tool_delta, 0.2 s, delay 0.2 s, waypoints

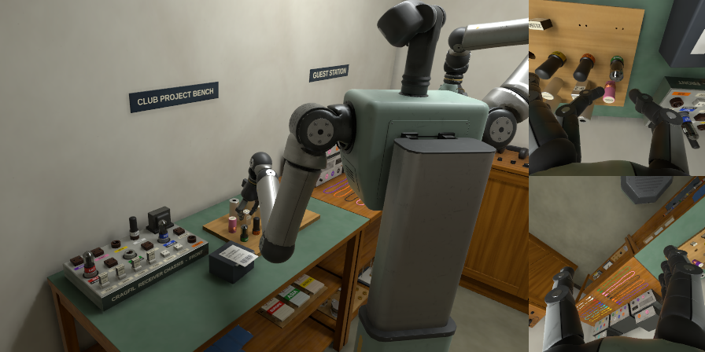R 654 344 1365, 0 100 0, -99 0 -14, 126, tips 0 -75 145, 23 74 147, 0 74 147, -23 74 147. L -40 705 1312, -20 96 18, -66 0 -75, 35, tips 0 27 144, 23 -102 129, 0 -26 147, -23 -103 129. Base. Camera 845, 1 38 92, 100 -4 0

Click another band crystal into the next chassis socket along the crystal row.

R500501500500500500500 L514449498501500500501t500500500i500500501m500500500r500500501 B500500500
